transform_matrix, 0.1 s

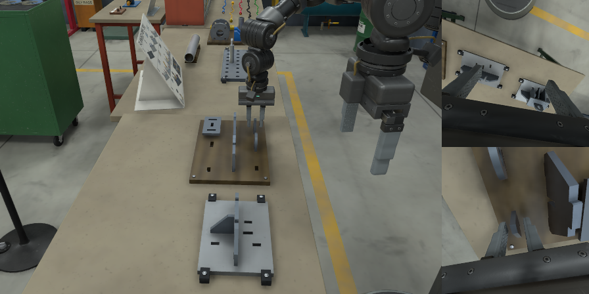R 474 -447 888, -1 0 -100, 99 -14 -1, 28. L 422 141 1172, 0 0 -100, 0 100 0, 110. Camera 684 610 1482, -8 -84 -54, -100 9 0
right matrix: 0.137 0.991 -0.005 0.474 0.991 -0.137 0.002 -0.447 0.001 -0.006 -1.000 0.888; gripper: 0.028
left matrix: -1.000 -0.001 0.000 0.422 -0.001 1.000 0.001 0.141 0.000 0.001 -1.000 1.172; gripper: 0.110

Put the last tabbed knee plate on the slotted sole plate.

right matrix: 0.137 0.991 -0.003 0.474 0.991 -0.137 0.002 -0.446 0.002 -0.003 -1.000 0.884
left matrix: -1.000 -0.003 -0.001 0.422 -0.003 1.000 0.000 0.141 0.001 0.000 -1.000 1.172
